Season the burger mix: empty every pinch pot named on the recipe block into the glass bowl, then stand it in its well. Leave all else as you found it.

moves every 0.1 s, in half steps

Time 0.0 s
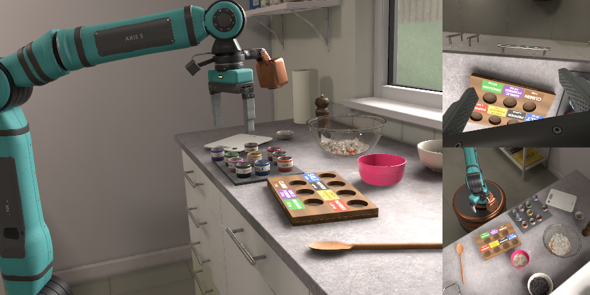C514 R502553495500600500444500583110

R497498501
E502510
E506536
E512570
E517600
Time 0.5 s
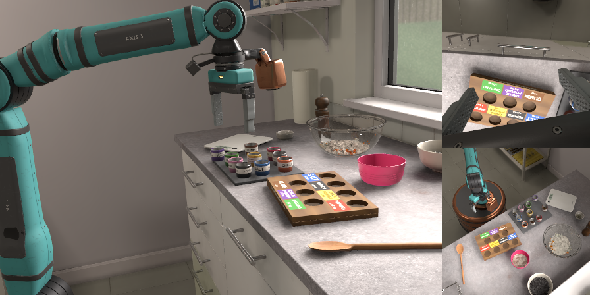C514 R502553495500600500444500583110

E519613
E518606
E513578
hold
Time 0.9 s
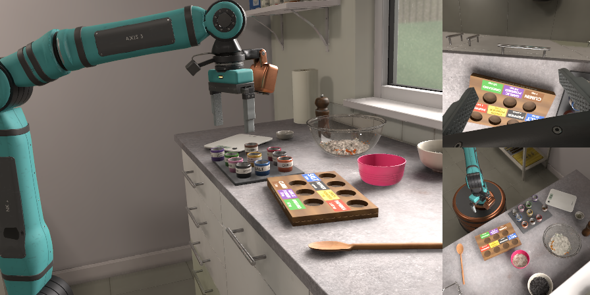C514 R502553495500600500444500583110

hold
hold
hold
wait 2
R496494502
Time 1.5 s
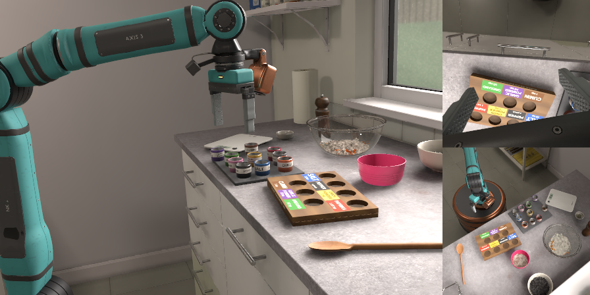C514 R502553495500600500444500583110

R494476516502504494500
R493456532504508486500
R492446548509514475500
R493448555512518467500
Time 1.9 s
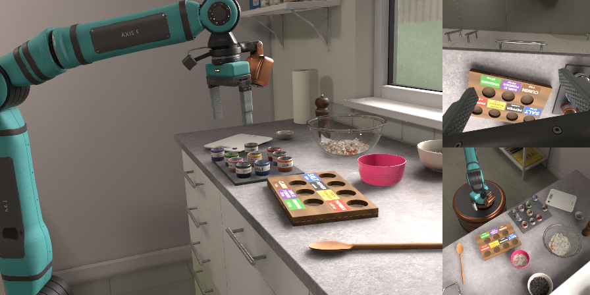C514 R502548498506600502447501585110

R492458559514522462500
R492464562517522459500
R492470566517524457500
R491474567517524457500
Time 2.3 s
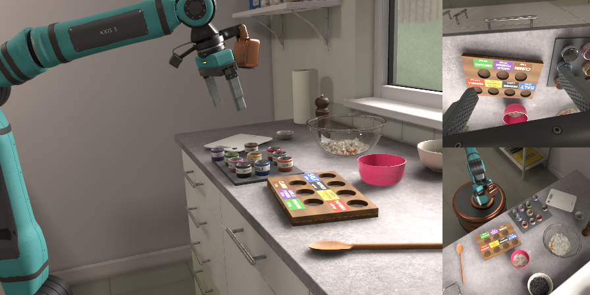C514 R501542508527596508459504591110

R491478568516524459500
R492480568517522459500
R492484569517522459500
R491486566516522457500
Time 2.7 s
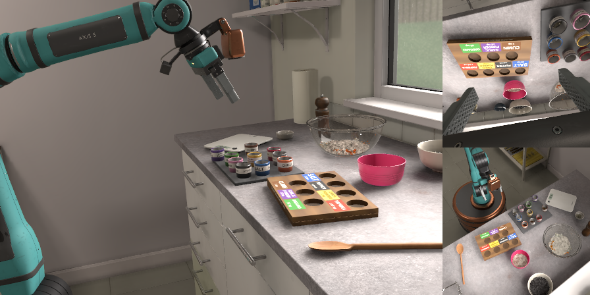C514 R500539519549586511472504596110

R489488568517524457500
R490488564514522460500
R492492547510516472500
R495494526507508483500
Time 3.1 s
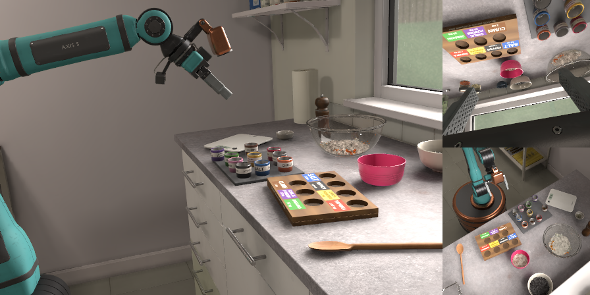C514 R499538529568573510485501599110

hold
hold
hold
hold
hold
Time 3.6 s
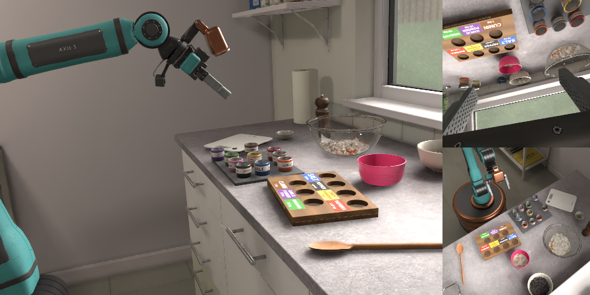C514 R499538530570571510486500599110

hold
R496496497
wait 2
R494510529500494500460
R491524561500490500460
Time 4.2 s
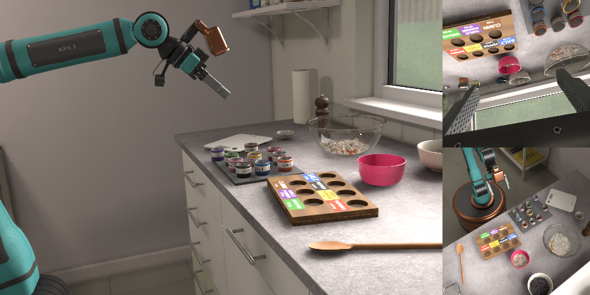C514 R498538532570571511485500599093

R488542595500482500460
R486550611500480500477
R484558619500476500500
R483564623500476500500
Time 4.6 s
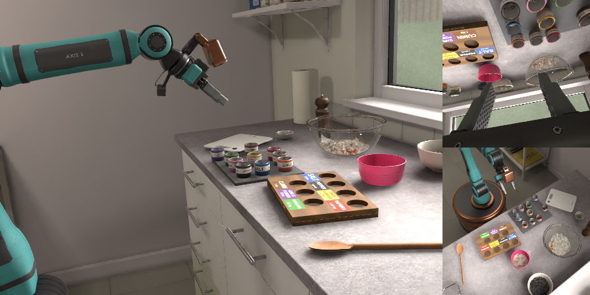C514 R496546549568571518474501597060

R484568624500474500500
R483572624502474501500
R483574623502474501500
R484578622502474501500
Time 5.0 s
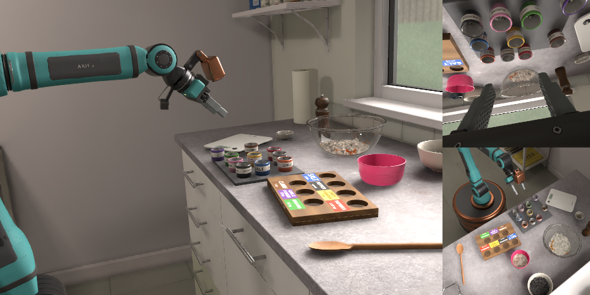C514 R495557567566571526463501593060

R485580619502474501500
R483584617502474501500
R483582612502476501500
R483584609500476500500
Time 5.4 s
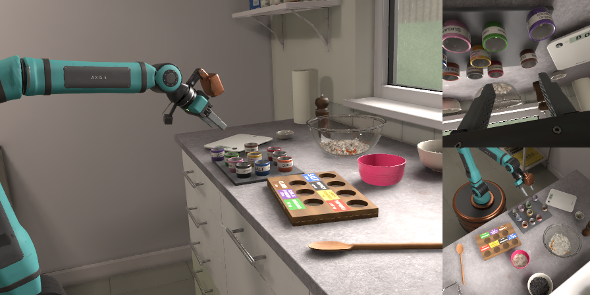C514 R492572588561571536449500586060

R487578599500478500500
R487570586501480498500
R491546557503486499500
R492524529
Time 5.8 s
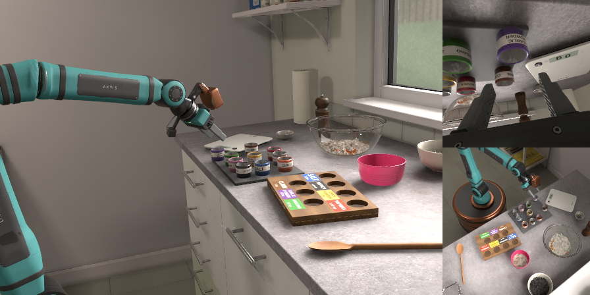C514 R491583601557571542441501580060

R496506509
hold
hold
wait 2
R501518498
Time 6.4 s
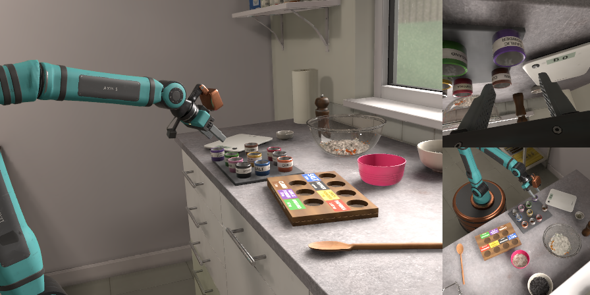C514 R490583602557571543440500580060

R501540498
R501558498
R501562498
R500544497
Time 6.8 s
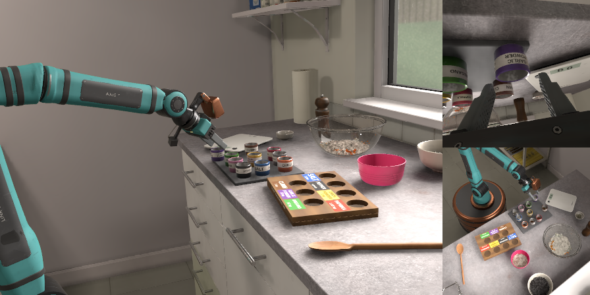C514 R491591602557570543440500580060

hold
hold
hold
hold
R498498499499500502478
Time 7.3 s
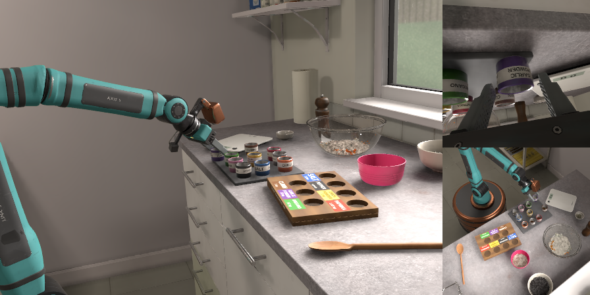C514 R491594602557570543440500580060

hold
hold
hold
R498486499
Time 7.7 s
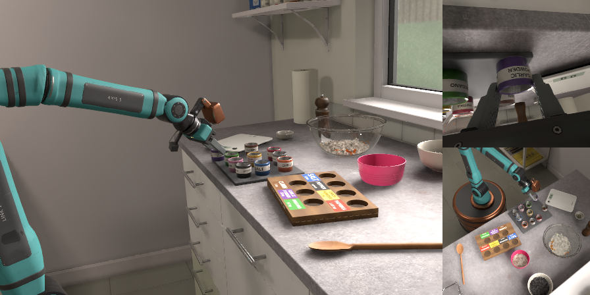C514 R491594602556571542440500580044

R498468499501500498492
R500442500
R503422500
R518410499500500500500
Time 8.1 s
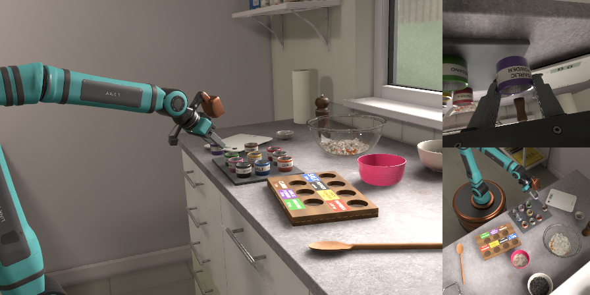C514 R491587602557571543440500580044

R544402498
R574406495
R602416494
R619430495
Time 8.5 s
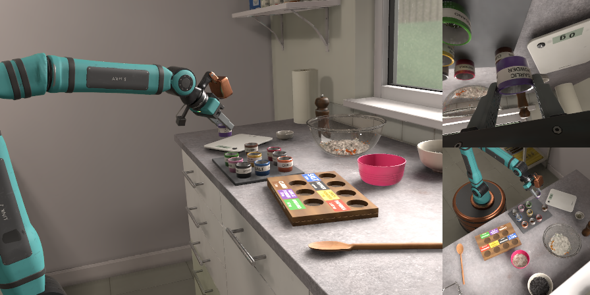C514 R500573601556571542440500580044

R630442493
R636452492
R637460491
R639468492
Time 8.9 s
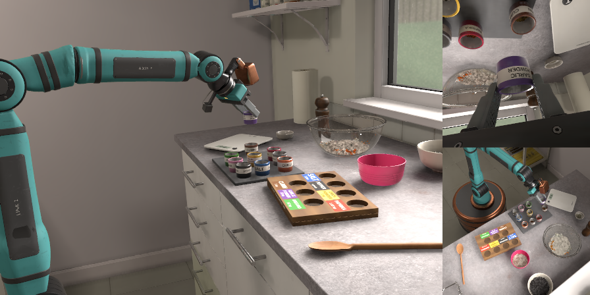C514 R522564600556571542440500580044

R642472492
R642476492
R642480492
R642484492
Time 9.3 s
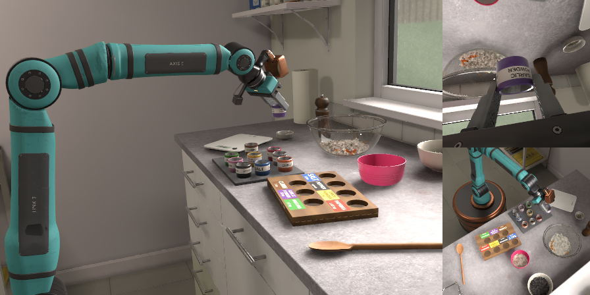C514 R545561599556571542440500580044

R640488493
R640490493
R638492493
R612492494500498497500
